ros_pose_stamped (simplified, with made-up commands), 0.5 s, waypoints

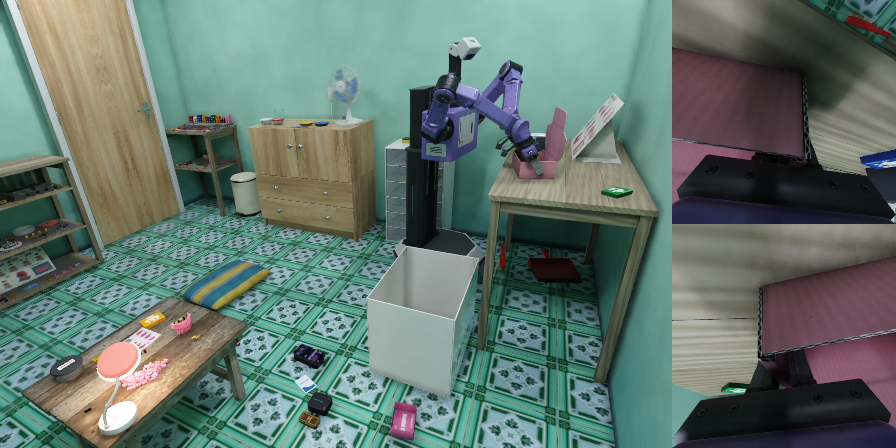R 524 -194 456, 45 23 -86, -41 91 3, 19. L 437 -8 441, 44 20 -88, -41 91 0, 18. Base. Camera 870 -1907 950, -60 69 -40, 77 64 -7
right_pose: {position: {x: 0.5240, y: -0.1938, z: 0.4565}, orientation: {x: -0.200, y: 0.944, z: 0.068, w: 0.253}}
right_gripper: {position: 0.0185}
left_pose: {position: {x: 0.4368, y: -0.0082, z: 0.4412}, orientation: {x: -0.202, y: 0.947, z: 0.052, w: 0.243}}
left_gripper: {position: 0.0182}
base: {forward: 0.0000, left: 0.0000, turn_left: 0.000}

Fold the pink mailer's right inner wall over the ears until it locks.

right_pose: {position: {x: 0.5279, y: -0.1991, z: 0.4403}, orientation: {x: -0.201, y: 0.945, z: 0.056, w: 0.252}}
right_gripper: {position: 0.0073}
left_pose: {position: {x: 0.4393, y: -0.0066, z: 0.4317}, orientation: {x: -0.200, y: 0.945, z: 0.058, w: 0.252}}
left_gripper: {position: 0.0190}
base: {forward: -0.0001, left: 0.0000, turn_left: 0.001}
